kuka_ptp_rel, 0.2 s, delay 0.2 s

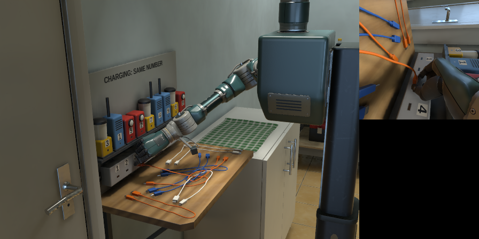R joints 61 46 -99 95 -11 -8 23, 585 -51 68, 75 8 -66, -1 99 10, 2, tips 20 36 123, 16 60 125, 7 45 63, -10 43 56, -22 42 51. Torso joints 820. Base. Camera -146 1043 625, 43 -85 -29, -90 -44 -3

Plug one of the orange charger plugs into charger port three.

PTP_REL {A1 -0.49, A2 0.94, A3 0.09, A4 2.31, A5 -0.20, A6 -1.44, A7 -0.32}
GRIP(0.0)
SET_thumb({thumb_x -1.7, thumb_y -9.7, thumb_z 7.8})
SET_index({index_x -3.7, index_y 8.8, index_z 7.7})
